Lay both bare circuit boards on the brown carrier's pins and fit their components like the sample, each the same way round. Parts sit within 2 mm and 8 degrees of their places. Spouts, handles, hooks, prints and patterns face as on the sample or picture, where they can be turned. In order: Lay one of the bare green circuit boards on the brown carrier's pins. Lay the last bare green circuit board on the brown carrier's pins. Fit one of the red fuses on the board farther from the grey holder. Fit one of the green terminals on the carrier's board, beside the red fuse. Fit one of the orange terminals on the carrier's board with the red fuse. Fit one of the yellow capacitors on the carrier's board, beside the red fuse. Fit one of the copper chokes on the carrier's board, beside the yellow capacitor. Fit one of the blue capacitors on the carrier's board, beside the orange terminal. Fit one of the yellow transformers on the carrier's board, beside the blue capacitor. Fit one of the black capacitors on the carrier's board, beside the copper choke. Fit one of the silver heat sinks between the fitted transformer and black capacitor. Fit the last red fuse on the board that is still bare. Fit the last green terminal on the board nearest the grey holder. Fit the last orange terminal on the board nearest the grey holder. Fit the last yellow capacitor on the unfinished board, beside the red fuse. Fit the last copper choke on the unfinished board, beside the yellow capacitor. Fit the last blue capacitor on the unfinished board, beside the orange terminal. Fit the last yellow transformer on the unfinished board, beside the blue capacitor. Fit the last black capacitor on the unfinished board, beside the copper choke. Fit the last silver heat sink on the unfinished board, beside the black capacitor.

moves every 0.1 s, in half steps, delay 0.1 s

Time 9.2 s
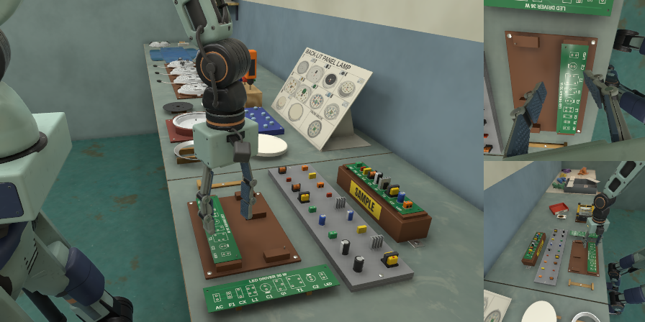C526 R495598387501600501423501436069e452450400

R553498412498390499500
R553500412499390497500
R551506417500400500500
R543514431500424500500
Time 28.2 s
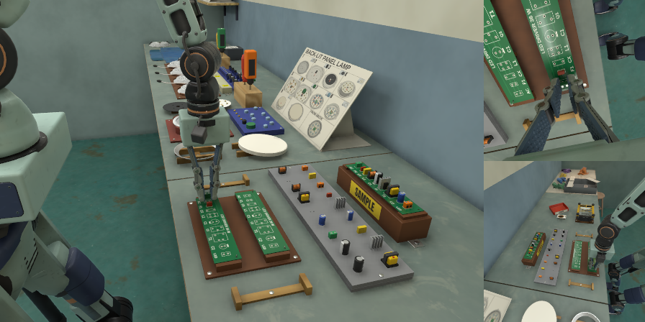C526 R481604422500600500403500475013e444454422

hold
R500504500
hold
hold
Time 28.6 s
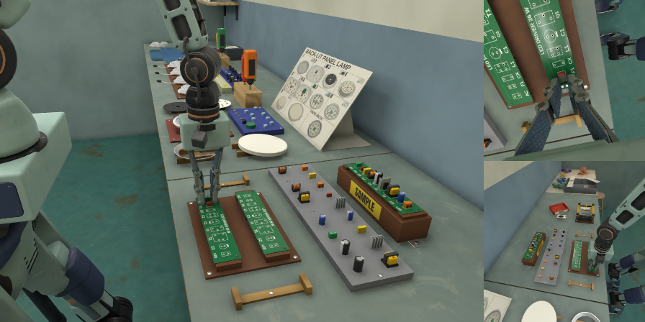C526 R481606422500600500403500475013e445455422

R500502500500500500513
hold
hold
hold
R500494500
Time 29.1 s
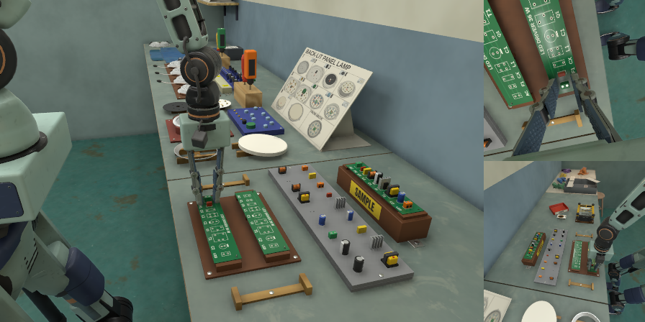C526 R481606422500600500403501475026e445455422

R500480500
R514468504
R539462510
R572468520
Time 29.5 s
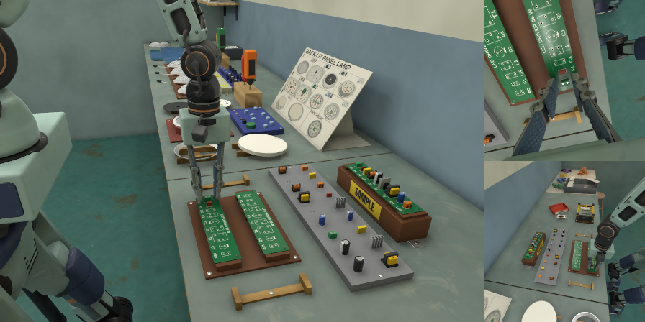C526 R482602422501600500403501475026e442453422

R598480529
R616490535e538548534
R622496535
R622500535
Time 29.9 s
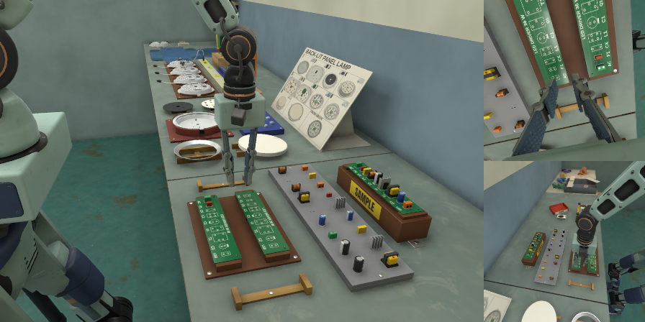C526 R502597428500600500403500475026e446459426

R625500534
R622502535
R618504535
R604512532
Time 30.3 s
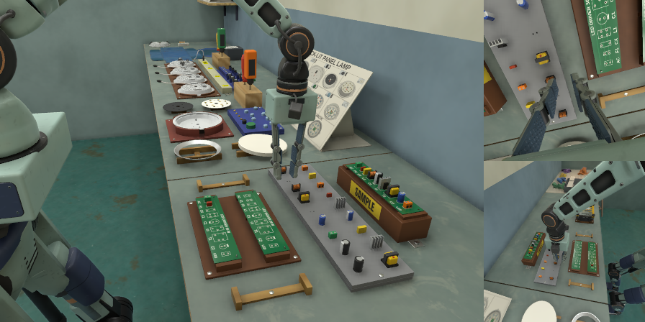C526 R528597436499600500403499475026e459474430

R580522526
R554528517
R527526509
R512518503
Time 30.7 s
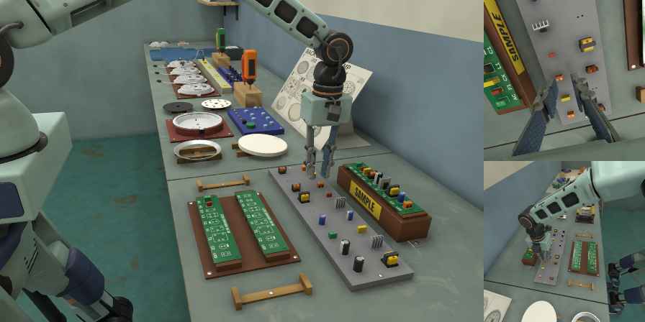C526 R546601442499600500403499475026e470490429

hold
hold
hold
R499510502
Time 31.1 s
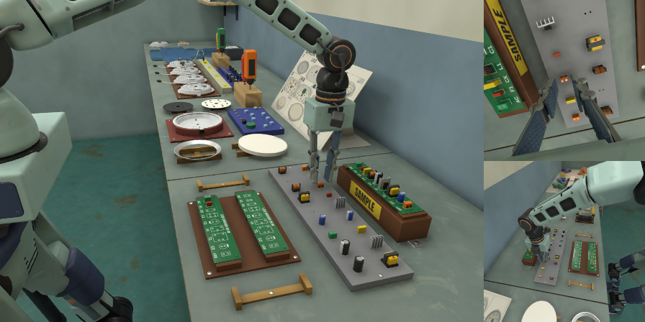C526 R547604442500600500403500475026e471492429

R499520502
R500522500
R500516500
hold
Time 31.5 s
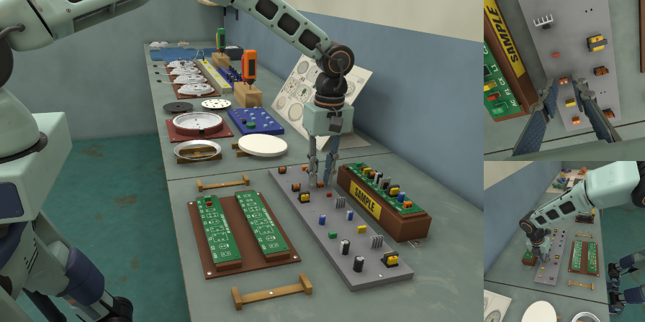C526 R547607442500600500403500475026e472493429

hold
R500500500500500500481
hold
hold
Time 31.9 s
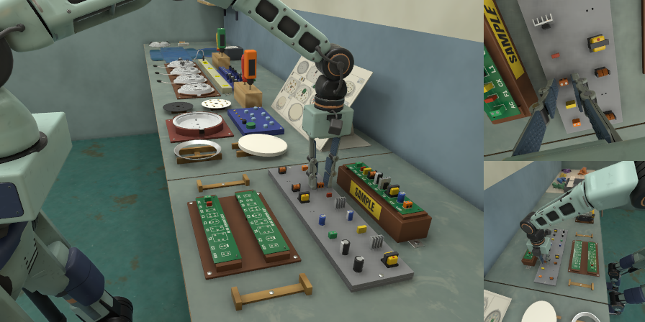C526 R547608442500600500403500475025e472494429

hold
hold
hold
hold
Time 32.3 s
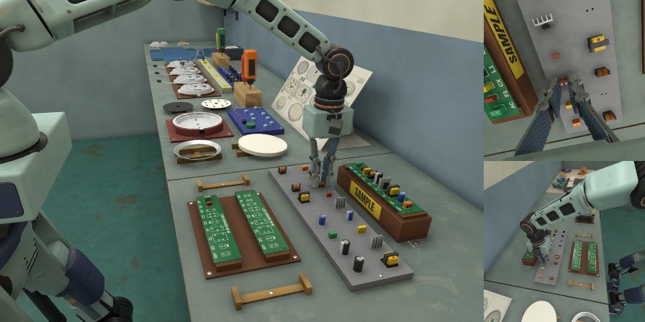C526 R547608442500600500403500475013e472494429

hold
R500486500
R495470496
R480452481
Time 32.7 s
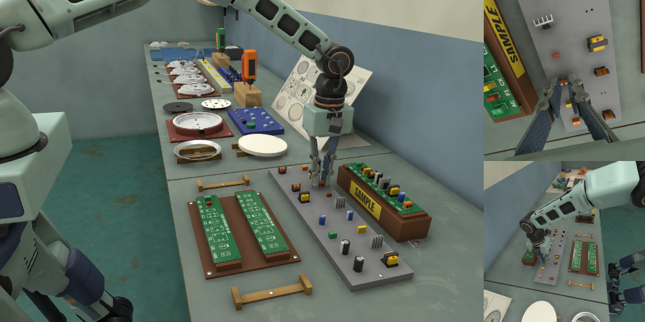C526 R547606442500600500403500475013e472493429

R464448458
R441456434
R424474413
R415486405e462426473
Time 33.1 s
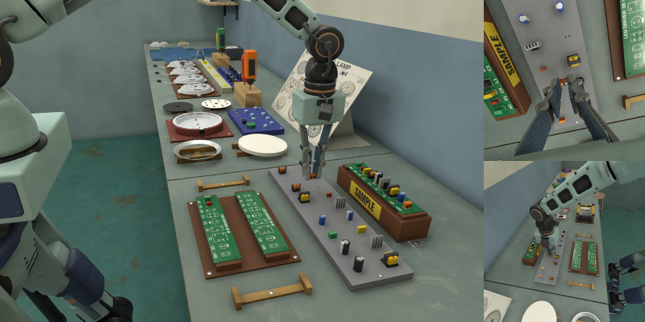C526 R538596431501600501403501475013e466479427

R412494401
R412500401
R415502405
R415502405
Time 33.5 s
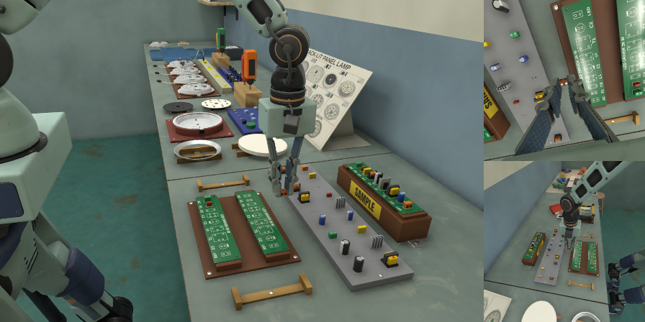C526 R519595410501600501403501475013e458463419

R414502402
R417506405
R422512412
R439524430
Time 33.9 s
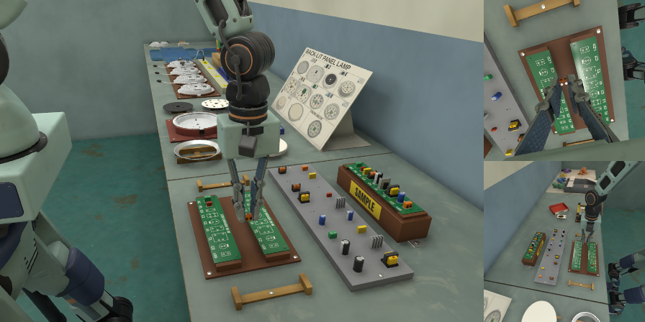C526 R501596388501600500403501475013e454454406

R456534451
R476534475
R491526490
R499514497
